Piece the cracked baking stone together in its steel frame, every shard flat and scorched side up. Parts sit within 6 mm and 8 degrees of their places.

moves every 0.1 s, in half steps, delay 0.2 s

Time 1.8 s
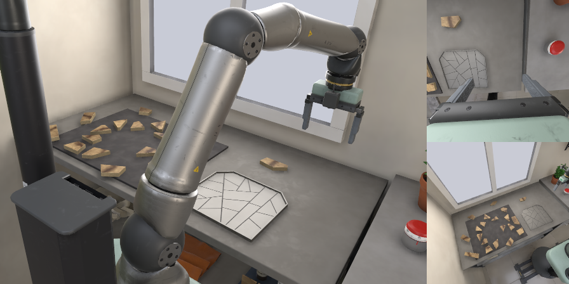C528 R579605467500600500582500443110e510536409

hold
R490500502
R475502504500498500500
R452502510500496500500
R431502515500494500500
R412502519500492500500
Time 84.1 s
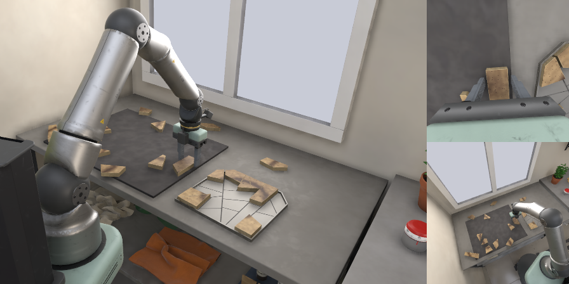C528 R489668530500600500580500440047e453549474

R500492500500500500490
R500478500500500500490
R505462494500492500500
R511448485500480500500
R519450477500466500500
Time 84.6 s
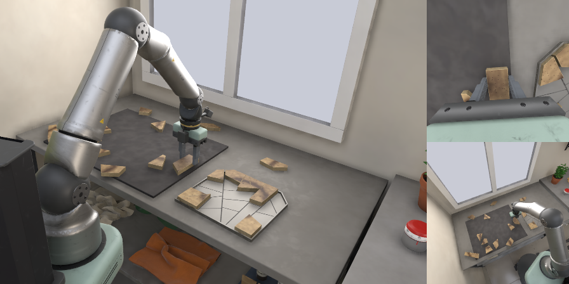C528 R489666530500600500580500440047e452548473

R527468468500452500500
R533486465499444501500
R532492462499442501500
R532496462500442500500
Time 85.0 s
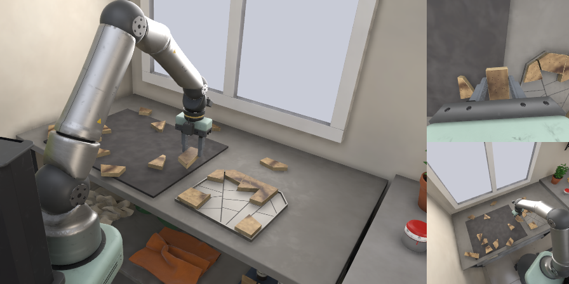C528 R493657525500600500593500462047e453543465

R532498462500444500500
R532500462500444500500
R531500461500442500500
R532498462500442500500
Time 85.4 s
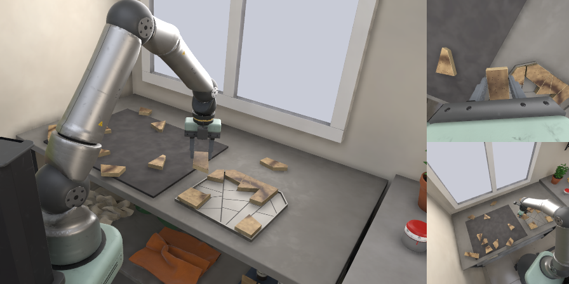C528 R501656517500600500600500506047e458542459

R531498463500442500500
R531500463500442500500
R532500462500442500500
R532500462500442500500
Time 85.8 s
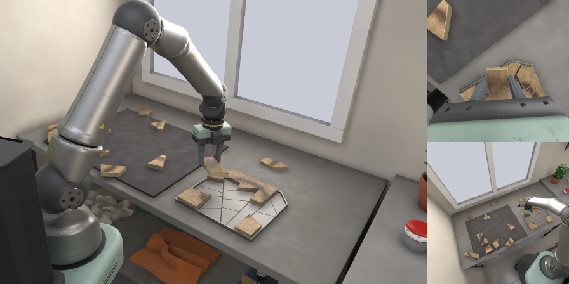C528 R507656509500600500590500543047e463541453

R531500461499442499500
R532500462500444500500
R532502462500444500500
R531506463500446500500
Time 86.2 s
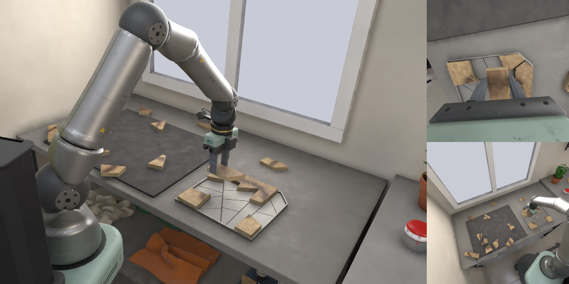C528 R515656500500600500558500581047e467541447

R527510468501450499500
R523516475501458499500
R516526480500470500500
R509530487500482500500
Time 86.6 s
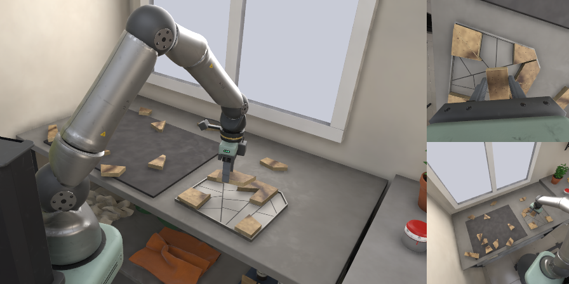C528 R521657493500600500526500597047e472542442

R504526496
R501516499499498499500
hold
hold
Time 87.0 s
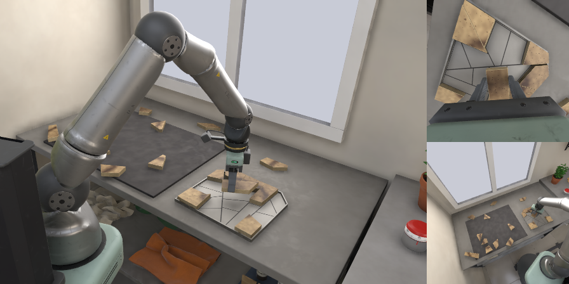C528 R524664489500600501506500600047e476544441

hold
R499502501
R500506500
R500512500
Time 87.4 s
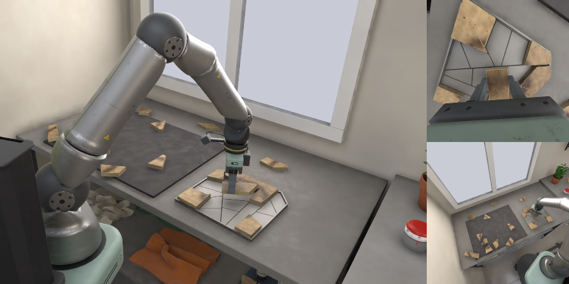C528 R524665489500600500505500600047e476545442

R500514500
R500516500
R500514500
R504512501
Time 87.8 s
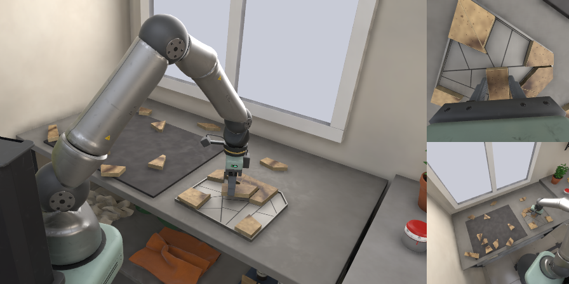C528 R524667489500600500505500600047e478546442

R507506504
R507502504
hold
hold
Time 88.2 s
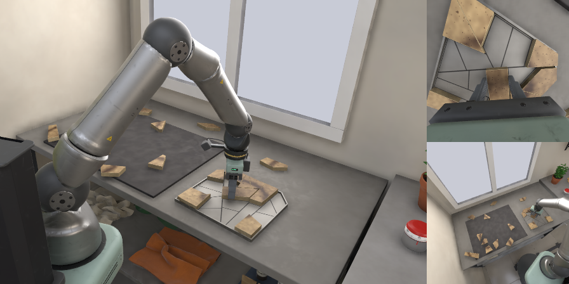C528 R525670489500600500505500600047e479547443

R500500500500500500524
hold
hold
hold
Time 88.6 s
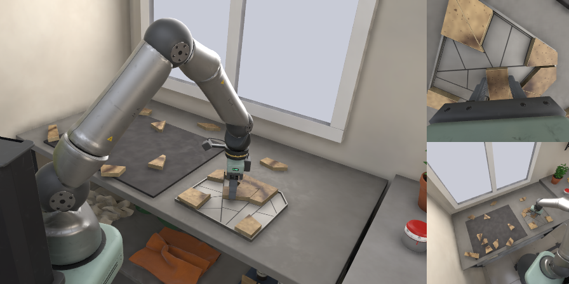C528 R525670490500600500505500600062e480548444

R500498500
R500484500
R497466500
R483446506
R462436514
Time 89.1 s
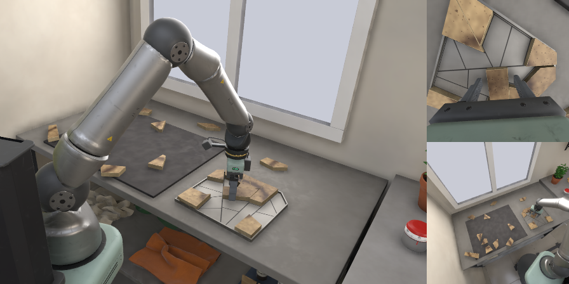C528 R525668490500600500505500600071e479547443

R435442527
R411460535
R401478539
R398490539500502500500
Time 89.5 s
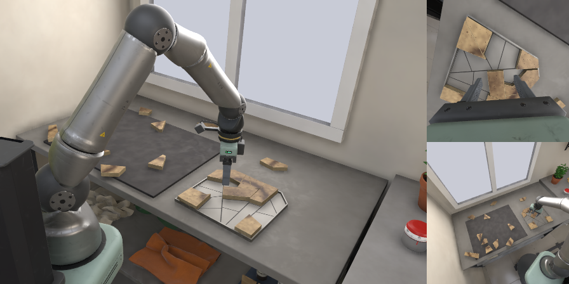C528 R517656493500600500505500600071e469540441

R397498541
R396500542
R396500542
R395500540500502503500
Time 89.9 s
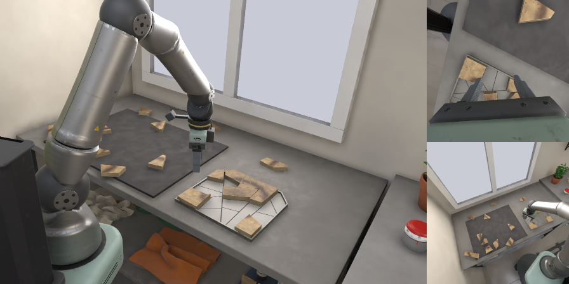C528 R494653502501600500506500600071e458536443

R397500541
R397500541
R396500542
R397500541500502500500
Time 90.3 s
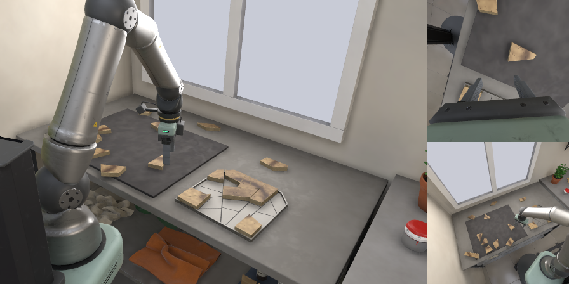C528 R472653511500600500507500600071e450534446

R397500541
R397500541
R397500541
R397500541
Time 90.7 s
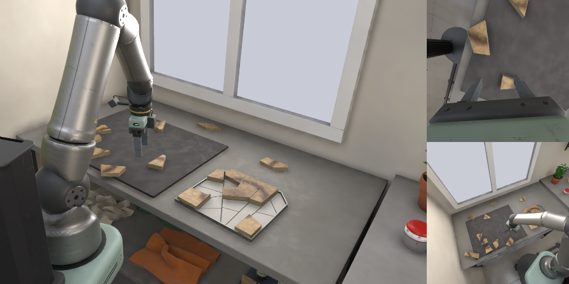C528 R449653520500600500508500600071e445535452

R396502542500502500500
R397504541
R405506538
R416512532501500501500
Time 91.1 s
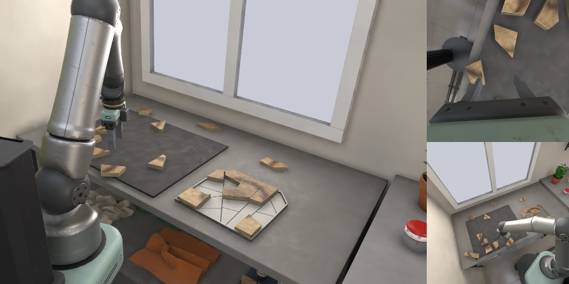C528 R426653529500600500509500600071e439537460

R434522524
R454528517
R478528509
R494522503
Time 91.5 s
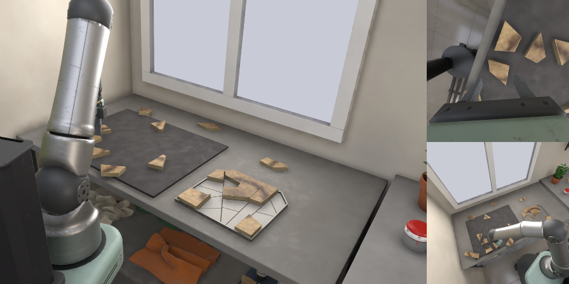C528 R407656536500600500509500600071e434542470

R501512501
hold
hold
hold
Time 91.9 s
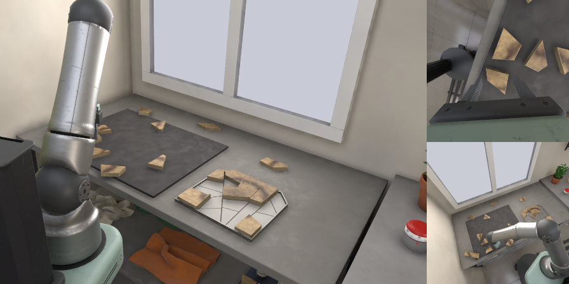C528 R404660538500600500509500600071e433544474

R500510500
R501522499500502500500
R501528499
R500528500
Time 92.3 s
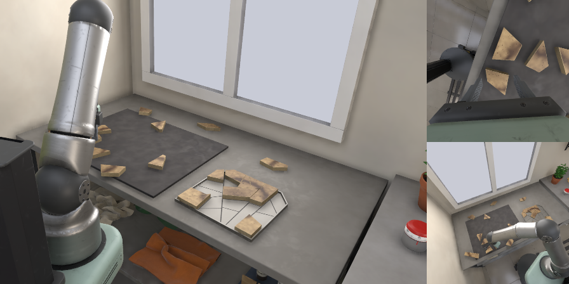C528 R404662537500600500509500600071e433545474

R500524500
R500518500
R500508500
hold
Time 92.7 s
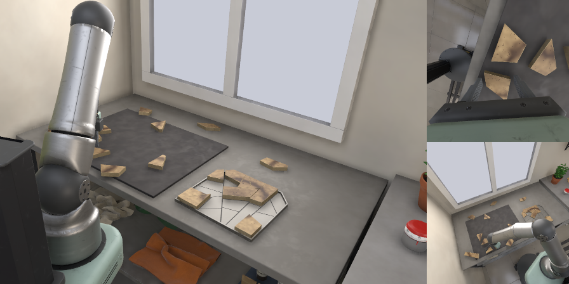C528 R405668537500600500510500599071e432547477

hold
R500500500500500500460
R500500500500500500460
R500500500500500500460
R500500500500500500490
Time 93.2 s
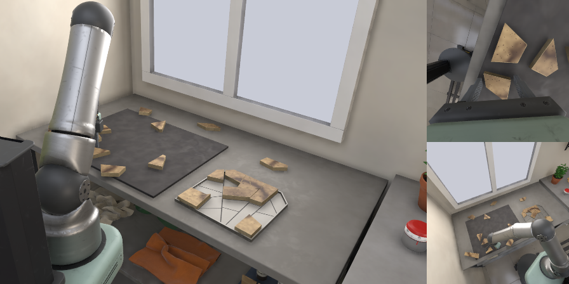C528 R405669537500600500510500599062e432547478

R500496500500500500490
R500484500500500500490
R504468498500502500500
R521452489500514500500
